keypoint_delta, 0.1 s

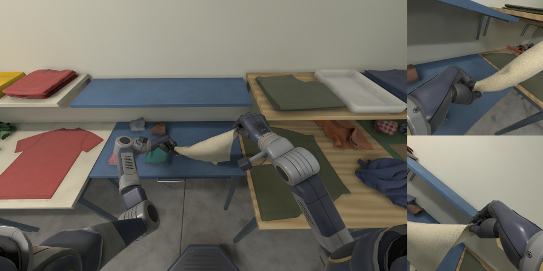R 123 385 378, -20 77 61, -24 -64 73, 0, tips 16 41 125, 22 56 127, 2 50 125, -12 47 122, -28 49 110. L -131 606 436, 73 65 -21, -32 6 -94, 0, tips 15 -39 125, 21 -51 126, 4 -51 126, -13 -47 122, -28 -49 109. Base. Head 0 48. Camera 1567, 0 75 67, 100 0 0

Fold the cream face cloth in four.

R507524487498499502498499502t505541477i497473487m503489494r500500500l500500500 L494476500478522505481522513t505459476i497524488m501512493r500500500l500500500 E500501
